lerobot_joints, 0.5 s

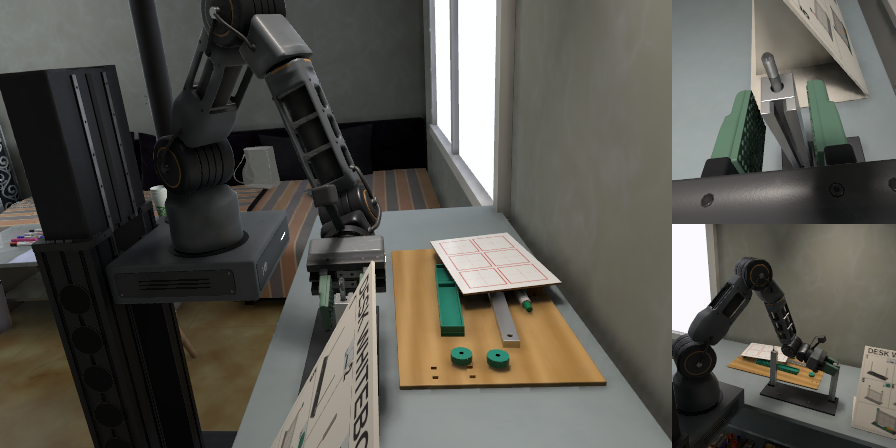R joints 35 34 122 -116 59 -23, 376 -392 162, 3 -95 -31, -100 -3 0, 34. Torso joints 526. Base. Camera 444 -902 446, -13 94 -33, 99 11 -9
{"j1.pos": 34.5, "j2.pos": 33.6, "j3.pos": 121.7, "j4.pos": -116.5, "j5.pos": 59.0, "j6.pos": -23.1, "grip.pos": 36, "t1.pos": 526.4, "forward.pos": 0.0, "left.pos": 0.0, "turn_left.pos": 0.0}

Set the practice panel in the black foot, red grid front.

{"j1.pos": 31.9, "j2.pos": 14.2, "j3.pos": 126.3, "j4.pos": -104.2, "j5.pos": 48.4, "j6.pos": -36.2, "grip.pos": 46, "t1.pos": 526.4, "forward.pos": 0.0, "left.pos": 0.0, "turn_left.pos": 0.0}
